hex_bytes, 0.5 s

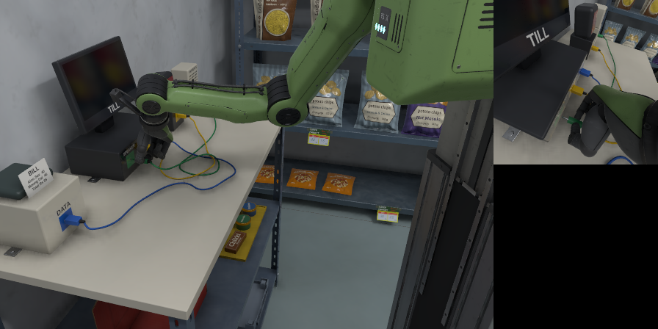R -256 507 905, -36 91 -19, 25 29 92, 0, tips 18 35 106, 19 56 108, 6 45 62, -10 43 56. Base. Camera 539, 0 49 87, 100 0 0

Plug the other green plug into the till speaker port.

86A7FE82B8138087D3FFF800800800800800800800800800800800800800800800
